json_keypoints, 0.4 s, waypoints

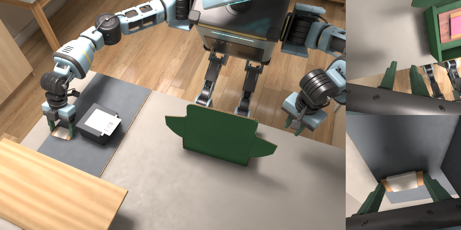R 733 -497 24, 40 3 -92, -7 100 0, 79. L 507 295 164, -1 -1 -100, -45 -89 1, 28. Base. Camera 1071 152 941, -51 -25 -83, -38 92 -5
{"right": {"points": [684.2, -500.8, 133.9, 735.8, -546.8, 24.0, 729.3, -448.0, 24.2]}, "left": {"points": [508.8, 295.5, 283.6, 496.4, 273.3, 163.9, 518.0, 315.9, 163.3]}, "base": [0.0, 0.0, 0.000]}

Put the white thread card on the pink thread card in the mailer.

{"right": {"points": [683.9, -502.0, 155.9, 735.4, -542.0, 45.8, 729.5, -453.0, 46.8]}, "left": {"points": [509.2, 295.2, 283.5, 496.8, 273.0, 163.8, 518.4, 315.6, 163.3]}}
